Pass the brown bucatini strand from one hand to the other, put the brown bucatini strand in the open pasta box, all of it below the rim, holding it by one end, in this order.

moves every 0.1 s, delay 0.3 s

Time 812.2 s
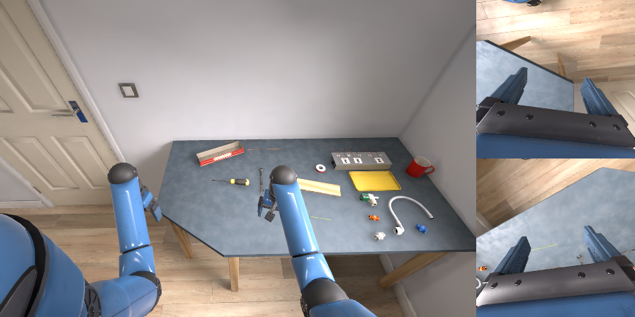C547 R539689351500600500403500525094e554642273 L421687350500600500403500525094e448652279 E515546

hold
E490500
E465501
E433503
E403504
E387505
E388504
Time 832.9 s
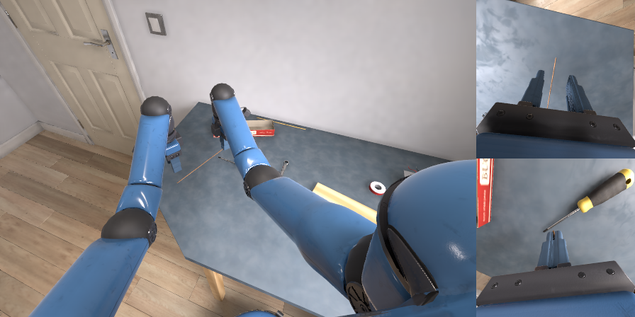C548 R493657402500600500558500419001e522617330 L450649372500600500442500581040e451609294 E475548

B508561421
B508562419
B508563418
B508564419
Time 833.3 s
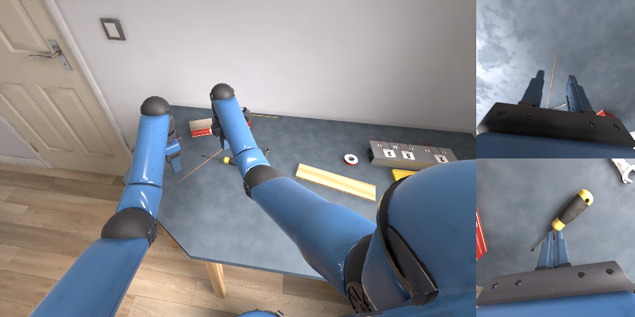C548 R493657402500600500558500419001e522617329 L450649372500600500442500581040e451609294 E475548

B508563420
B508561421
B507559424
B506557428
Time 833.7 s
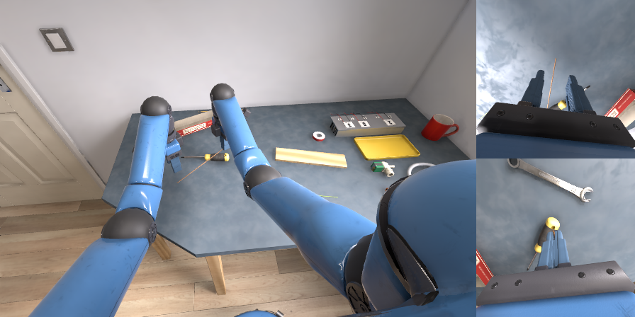C548 R493657402500600500558500419001e522617329 L450649372500600500442500581040e451609294 E475548

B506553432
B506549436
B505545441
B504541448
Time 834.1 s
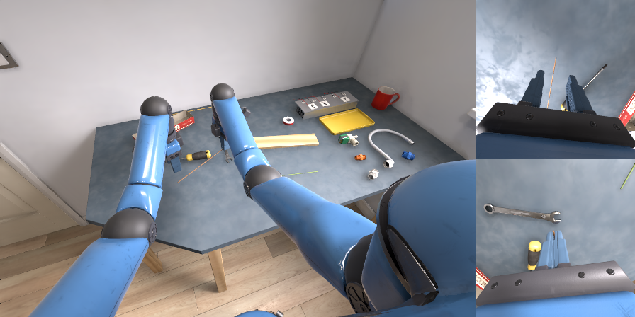C548 R493657402500600500558500419001e522617329 L451649372500600500442500581040e451609294 E475548

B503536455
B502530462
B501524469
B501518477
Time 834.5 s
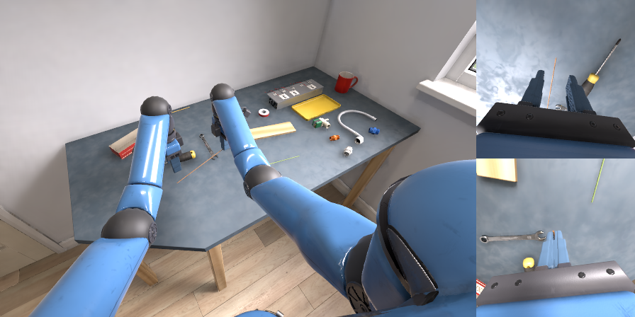C548 R493657402500600500558500419001e522617330 L451649372500600500442500581040e452609294 E475548

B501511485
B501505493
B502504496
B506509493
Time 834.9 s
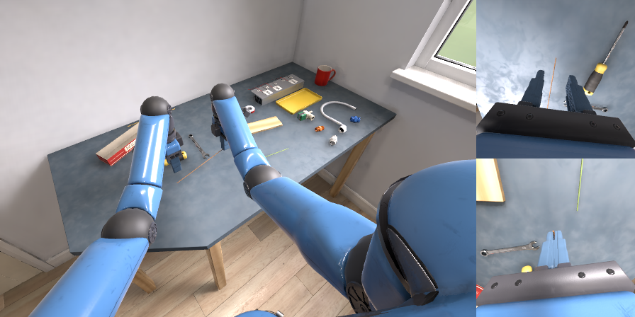C548 R493657402500600500558500419001e523617331 L451649372500600500442500581040e452609294 E475548

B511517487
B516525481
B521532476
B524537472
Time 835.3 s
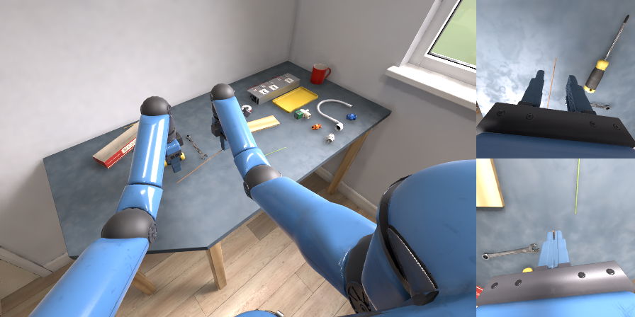C548 R493657402500600500558500419001e521617330 L450649372500600500442500581040e451609294 E475548

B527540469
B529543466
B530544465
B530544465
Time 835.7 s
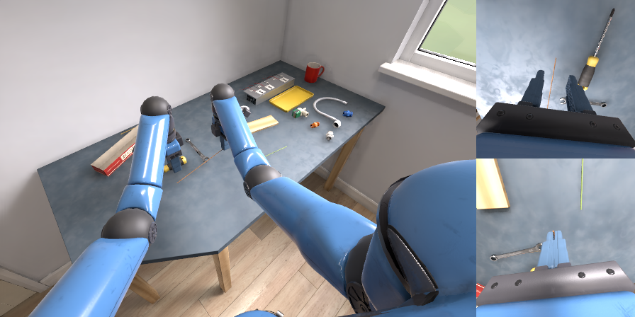C548 R493657402500600500558500419001e521617331 L450649372500600500442500581040e450609295 E475548

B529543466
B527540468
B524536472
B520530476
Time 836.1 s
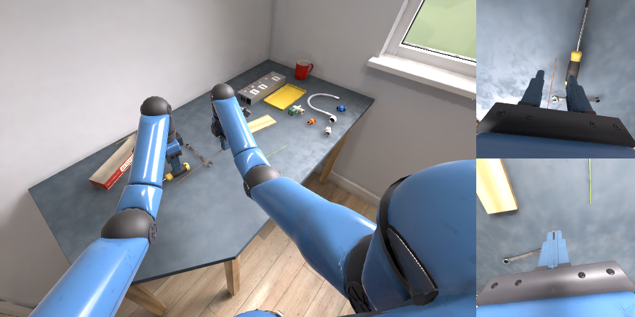C548 R493657402500600500558500419001e521617331 L450649372500600500442500581040e450609295 E475548

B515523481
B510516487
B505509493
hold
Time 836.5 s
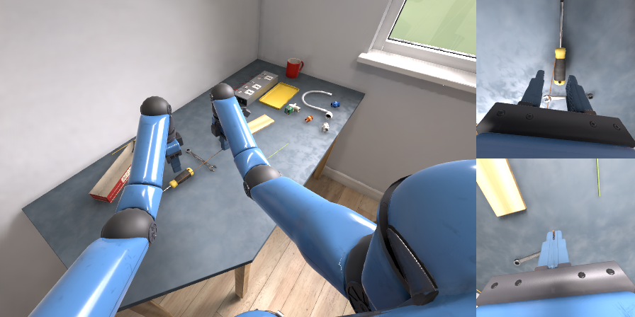C548 R493657402500600500559499419001e523617330 L451649372500600500442500581040e453609294 E475548

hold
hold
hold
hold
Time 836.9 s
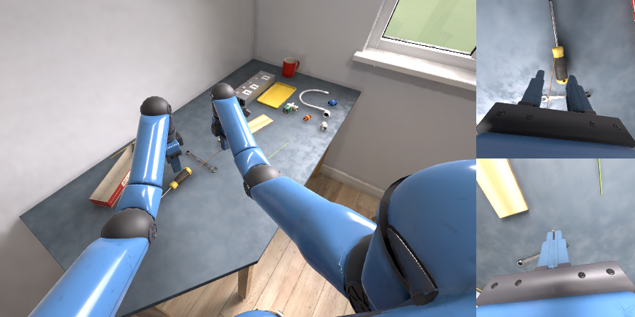C548 R493657402500600499559499419001e523617330 L451649372500600500442500581040e452609294 E475548

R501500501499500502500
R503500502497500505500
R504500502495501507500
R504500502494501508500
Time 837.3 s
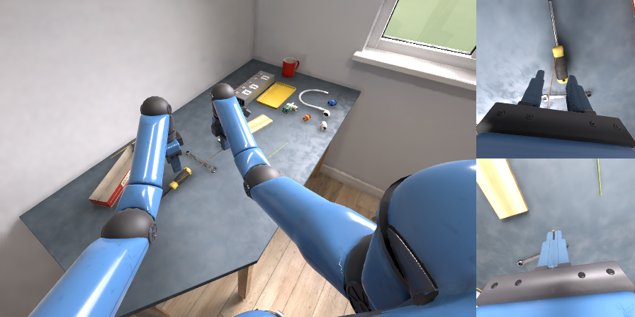C548 R493657402500600500559500419001e522617330 L450649372500600500442500581040e452609294 E475548

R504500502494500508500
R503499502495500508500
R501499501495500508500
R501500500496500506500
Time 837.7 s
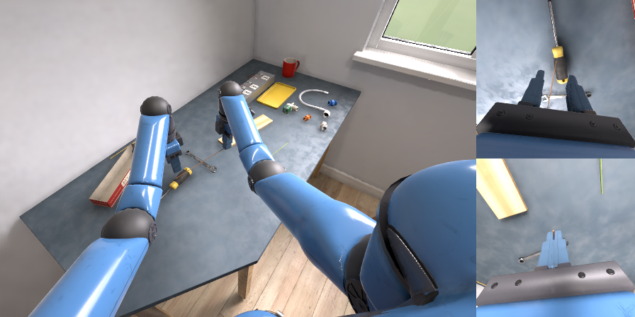C548 R494657403490599492558499419001e525614333 L450649372500600500442500581040e452609294 E475548

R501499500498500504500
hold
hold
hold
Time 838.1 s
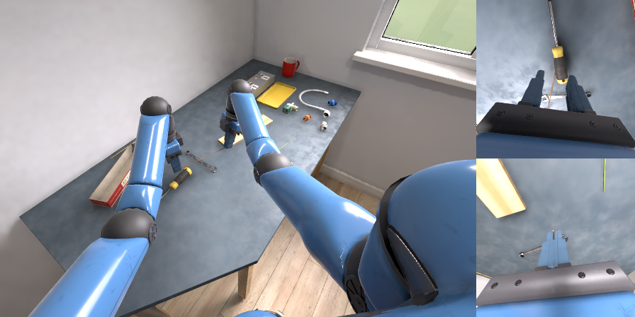C548 R495657404480597485558500419001e529611336 L450649372500600500442500581040e452609294 E475548

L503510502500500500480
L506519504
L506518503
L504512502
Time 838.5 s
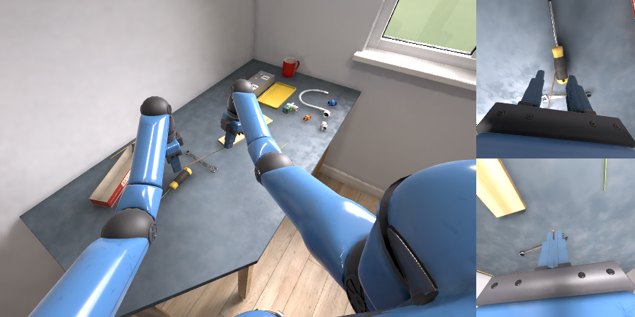C548 R495657404478596485558500419001e529611336 L451649372500600500442500581040e452609294 E475548

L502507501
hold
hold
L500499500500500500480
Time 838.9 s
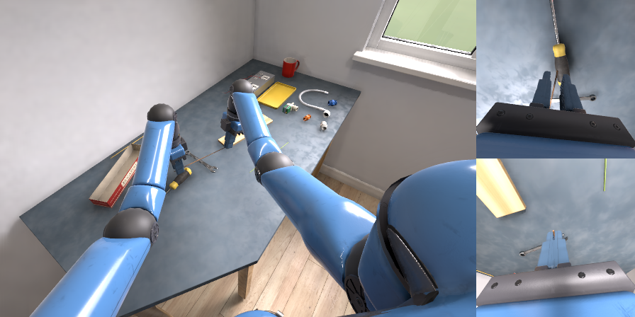C548 R495657404478596485558500419001e529611336 L453657373500600500442500581020e453609294 E475548

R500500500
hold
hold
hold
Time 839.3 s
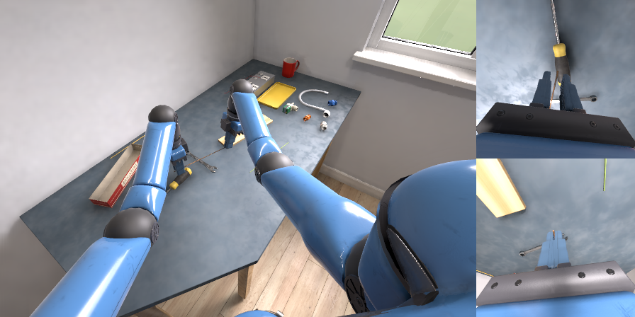C548 R495657404478596485558500419001e529611336 L453657373500600500442500581020e453609294 E475548

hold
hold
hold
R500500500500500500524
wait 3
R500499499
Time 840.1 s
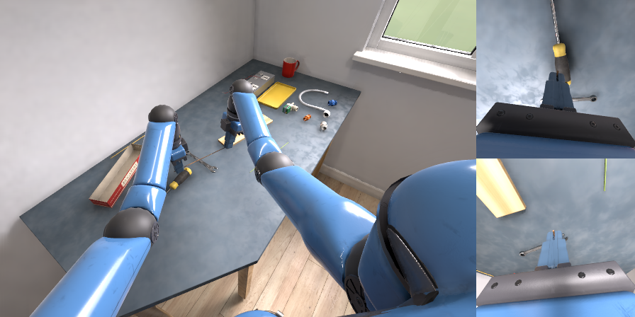C548 R495657404478596485558500419001e529611336 L453657373500600500442500581001e453609294 E475548

hold
R503493501500500499515
R507480505501500498500
R514474510503500495500 L494500498500498500500
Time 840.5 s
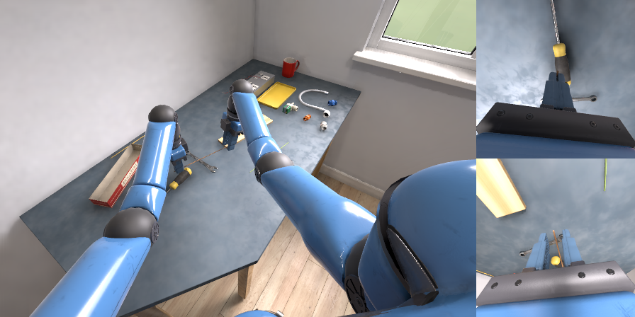C548 R495657404478596485558500419025e529611336 L453657373500600500442500581001e453609294 E475548

R523478514507500490500 L483499495500494500500
R527484518509499487500 L471499492500490500500
R526489517509499487500 L461500490500486500500
R519493513507500490500 L455501488500484500500
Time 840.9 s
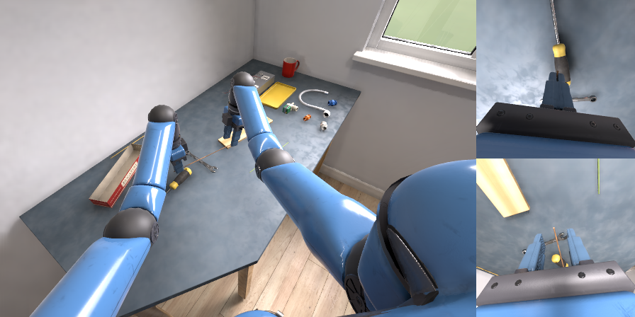C548 R497652405481597486558500419040e530608338 L453657373500600500442500581001e453609294 E475548

R509497506 L453500487500484500500
L452500487500483500500
L452499488500483500500
L452500487500483500500
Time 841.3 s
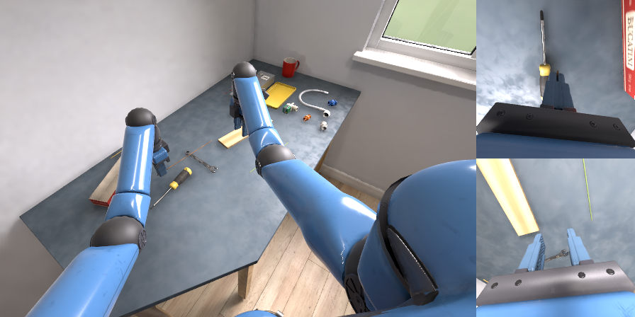C548 R509645413499600499559500419040e530607339 L436657369500600500426500567001e445614291 E475548

L452500487499483500500
L454500488499484500500
L457499489500485501500
L462501489500487501500
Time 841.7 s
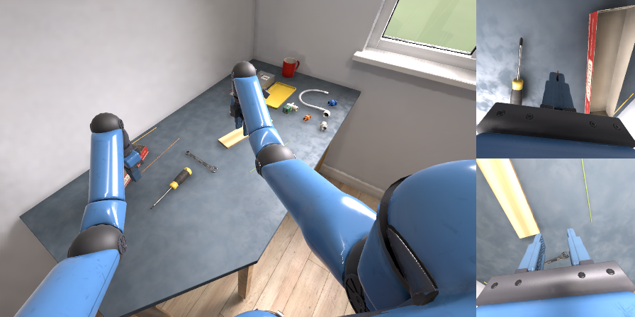C548 R510645414500600500559500419040e530607339 L415657363500600501411500546001e434616287 E475548

L467503491500489500500
L474506493500492500500
L482509495
L490509497
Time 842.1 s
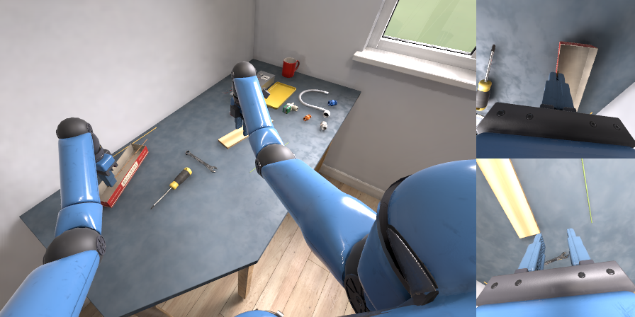C548 R510645414500600500559500419040e530607339 L396657358500600500403500525001e425614285 E475548

L496504499
hold
hold
hold
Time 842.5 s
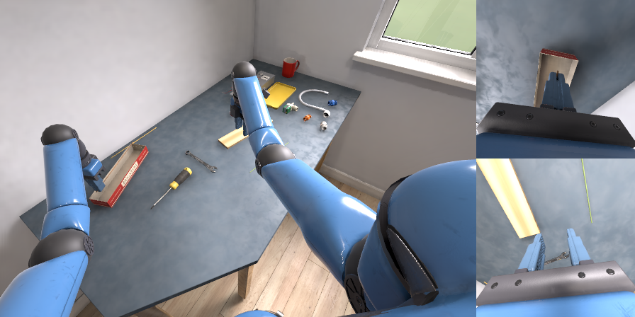C548 R510645414500600500559500419040e530607339 L387661355500600500402500518001e421613284 E475548

hold
L501510500
L501519500500502500500
L501523500
L501521500
